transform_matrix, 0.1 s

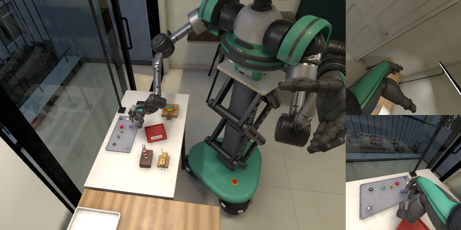R 531 -218 71, 34 0 -94, -1 -100 -1, 13, tips 17 27 106, 17 67 107, 7 43 74, -10 40 66, -22 39 59. L 477 416 612, 95 -30 6, -30 -90 31, 96, tips 15 12 123, 21 -106 124, 4 -106 125, -13 -107 122, -28 -104 102. Camera 821 504 912, -41 -56 -72, -78 62 -4
right matrix: 0.941 -0.010 0.338 0.531 -0.012 -1.000 0.004 -0.218 0.338 -0.008 -0.941 0.071; gripper: 0.013; thumb: 0.017 0.027 0.106; index: 0.017 0.067 0.107; middle: 0.007 0.043 0.074; ring: -0.010 0.040 0.066; little: -0.022 0.039 0.059
left matrix: 0.038 -0.302 0.952 0.477 0.313 -0.902 -0.299 0.416 0.949 0.309 0.060 0.612; gripper: 0.096; thumb: 0.015 0.012 0.123; index: 0.021 -0.106 0.124; middle: 0.004 -0.106 0.125; ring: -0.013 -0.107 0.122; little: -0.028 -0.104 0.102

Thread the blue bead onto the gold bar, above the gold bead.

right matrix: 0.944 -0.023 0.329 0.534 -0.023 -1.000 -0.003 -0.267 0.329 -0.004 -0.944 0.056; thumb: 0.017 0.028 0.106; little: -0.021 0.039 0.058
left matrix: 0.038 -0.302 0.953 0.477 0.313 -0.902 -0.298 0.416 0.949 0.309 0.060 0.612
